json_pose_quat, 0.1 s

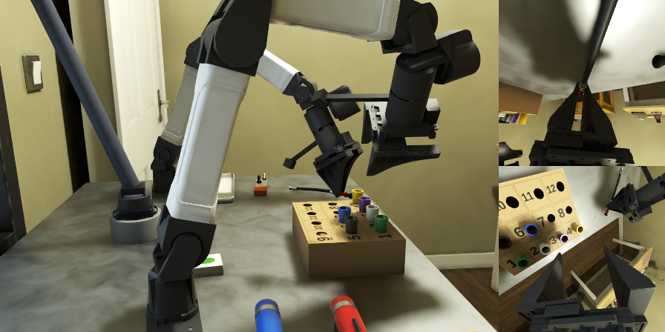R 411 -154 166, 16 56 -81, 21 79 58, 73. L 455 89 23, 31 -42 -85, 84 54 4, 11. Camera 65 -876 340, 18 95 -24, 98 -19 -3
{"right": {"position": [0.411, -0.154, 0.166], "rotation": [0.043, 0.127, 0.944, 0.302], "gripper": 0.073}, "left": {"position": [0.455, 0.089, 0.023], "rotation": [0.247, 0.467, 0.841, -0.115], "gripper": 0.011}}

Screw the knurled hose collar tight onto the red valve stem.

{"left": {"position": [0.455, 0.089, 0.015], "rotation": [0.249, 0.467, 0.841, -0.115], "gripper": 0.008}}
